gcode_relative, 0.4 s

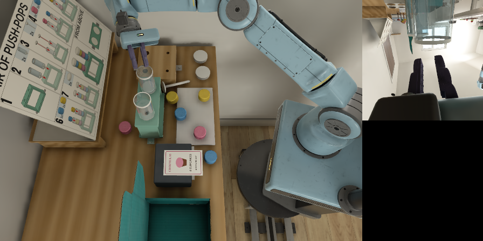R 645 51 239, -50 81 -29, -81 -56 -16, 19. Base. Camera 393 413 813, 14 -37 -92, -96 -30 -2

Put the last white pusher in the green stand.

G91 G1 X-11.4 Y-6.5 Z11.5 A-2.6 B-15.3 C4.3 S18.6
